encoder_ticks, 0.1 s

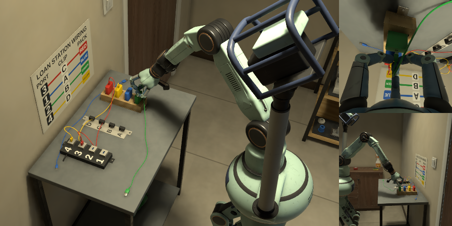R joints 26 37 101 72 19 -163, 585 -217 101, 55 3 -83, 25 95 20, 6, tips 0 -13 133, 9 9 133, -7 4 130. Torso joints 290. Base. Camera -17 1139 1435, 22 -68 -70, -93 -36 5
2342,2465,3193,2872,2265,194,6,0,-13,133,9,9,133,-7,4,130,290,0,0,2048

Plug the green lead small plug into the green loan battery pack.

2338,2465,3186,2806,2261,245,0,0,-7,130,4,2,128,-6,3,129,290,0,0,2048
